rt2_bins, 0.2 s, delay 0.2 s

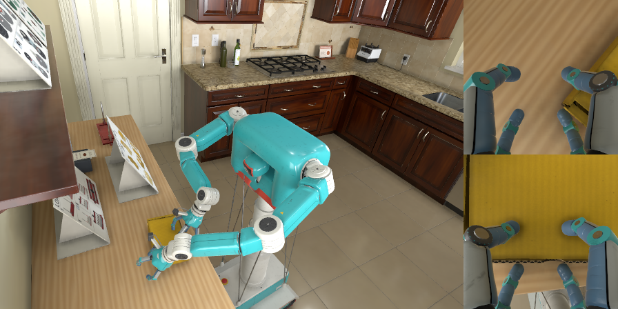R 499 25 60, 47 -12 -87, -76 -56 -33, 67, tips 0 -41 123, 40 0 123, 0 40 123, -40 0 123. L 663 91 50, 39 -50 -77, -41 -85 34, 66, tips 0 40 123, 39 0 123, 0 -39 123, -40 0 123. Base. Camera 878 791 1029, -51 -66 -55, -82 56 9

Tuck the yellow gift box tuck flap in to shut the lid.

0 125 121 153 128 125 130 165 128 136 128 121 128 128 128 119 129 136 128 128 124 131 148 125 127 131 156 128 123 128 123 128 128 128 134 128 133 128 128 128 128 128
